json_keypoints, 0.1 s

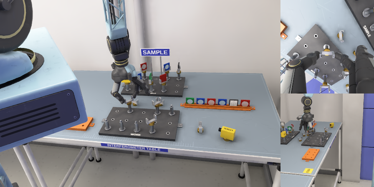R 468 524 103, 4 1 -100, 99 11 4, 42, tips 0 -34 176, 30 101 174, 0 31 178, -30 94 176. Base. Camera 131 -454 737, 33 79 -52, 90 -43 -10
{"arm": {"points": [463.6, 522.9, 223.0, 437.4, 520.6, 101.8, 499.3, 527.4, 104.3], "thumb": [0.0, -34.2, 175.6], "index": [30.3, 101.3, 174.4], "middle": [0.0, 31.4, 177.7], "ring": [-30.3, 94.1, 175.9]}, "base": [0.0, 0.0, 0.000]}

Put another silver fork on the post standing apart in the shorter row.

{"arm": {"points": [462.7, 522.9, 219.7, 436.7, 520.7, 98.5, 498.2, 527.4, 101.0], "thumb": [0.0, -35.2, 175.6], "index": [30.3, 102.5, 174.3], "middle": [0.0, 32.4, 177.7], "ring": [-30.3, 95.1, 175.8]}, "base": [0.2, 0.0, 0.000]}
